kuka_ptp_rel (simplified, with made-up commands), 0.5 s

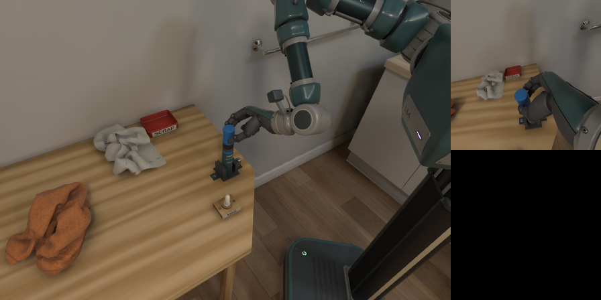R joints 106 13 -134 128 -137 99 33, 488 -49 952, 71 25 -66, 33 -94 0, 24, tips 15 28 124, 23 67 125, 6 67 124, -10 40 61, -21 40 55. Torso joints 704. Base. Camera 435 525 1469, 8 -70 -71, -99 -15 4

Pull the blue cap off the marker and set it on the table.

PTP_REL {A1 0.65, A2 0.32, A3 0.41, A4 0.53, A5 0.47, A6 0.11, A7 -0.30}
GRIP(9.5)
SET_thumb({thumb_x -0.1, thumb_y 1.2, thumb_z -0.6})
SET_ring({ring_x 0.2, ring_y 0.9, ring_z -3.8})
SET_little({little_x -0.3, little_y 0.0, little_z -2.5})
